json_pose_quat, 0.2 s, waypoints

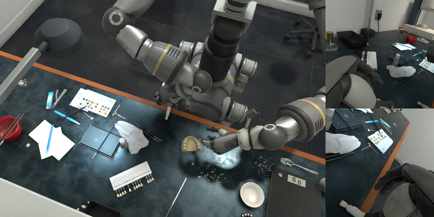R 451 -128 62, 0 0 -100, 4 -100 0, 39, tips 13 13 105, 20 65 105, 5 65 105, -8 34 56, -18 33 50. L 545 35 126, -39 -69 -61, -87 50 0, 18, tips 13 -18 105, 13 -61 106, 5 -37 63, -8 -34 56, -18 -33 51. Camera 870 -13 836, -45 -14 -88, -34 94 3
{"right": {"position": [0.451, -0.128, 0.062], "rotation": [0.002, 1.000, 0.020, -0.001], "gripper": 0.039, "thumb": [0.013, 0.013, 0.105], "index": [0.020, 0.065, 0.105], "middle": [0.005, 0.065, 0.105], "ring": [-0.008, 0.034, 0.056], "little": [-0.018, 0.033, 0.050]}, "left": {"position": [0.545, 0.035, 0.126], "rotation": [0.380, 0.450, -0.777, 0.221], "gripper": 0.018, "thumb": [0.013, -0.018, 0.105], "index": [0.013, -0.061, 0.106], "middle": [0.005, -0.037, 0.063], "ring": [-0.008, -0.034, 0.056], "little": [-0.018, -0.033, 0.051]}}

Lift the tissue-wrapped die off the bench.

{"right": {"rotation": [0.001, 1.000, 0.021, 0.000], "thumb": [0.013, 0.014, 0.105], "ring": [-0.008, 0.033, 0.056]}, "left": {"position": [0.545, 0.035, 0.127], "rotation": [0.379, 0.452, -0.777, 0.220], "thumb": [0.013, -0.019, 0.105], "little": [-0.018, -0.033, 0.050]}}
